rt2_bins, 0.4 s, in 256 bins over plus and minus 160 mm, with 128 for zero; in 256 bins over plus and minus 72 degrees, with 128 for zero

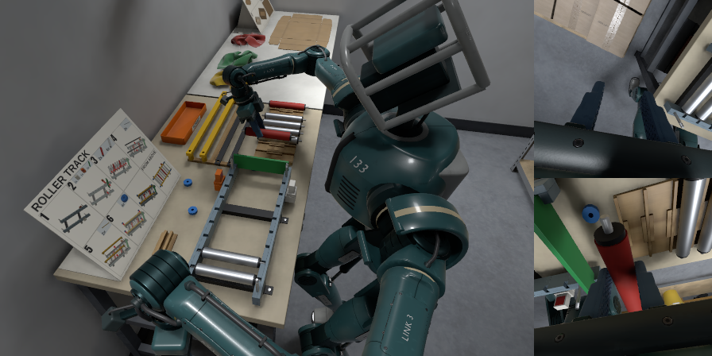R 327 -374 147, -36 7 -93, -21 -98 1, 29. L 448 344 232, 0 0 -100, 0 -100 0, 45. Base. Camera 311 565 843, 0 -71 -70, -100 1 0

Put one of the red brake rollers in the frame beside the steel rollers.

0 148 209 138 128 128 128 213 128 128 128 128 128 128 151 128 128 128
